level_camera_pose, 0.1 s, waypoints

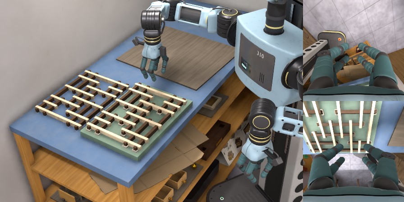R -40 916 1401, 0 100 -1, 57 1 82, 45, tips 19 -31 131, 19 31 131, -19 31 131, -19 -31 131. L 252 967 914, -1 100 0, -88 -1 -47, 20, tips 19 18 131, 19 -18 131, -19 -18 131, -19 18 131. Base. Camera 1911, -3 60 80, 100 6 0
R490729600500600499557501582045t500500500i500500500m500500500r500500500 L563742478499600500412499453020t500500500i500500500m500500500r500500500 B500500500

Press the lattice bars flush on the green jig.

R490729600500600500557500582045r500499501 L563742478499600500411499454020t500499500m500501500r500499500
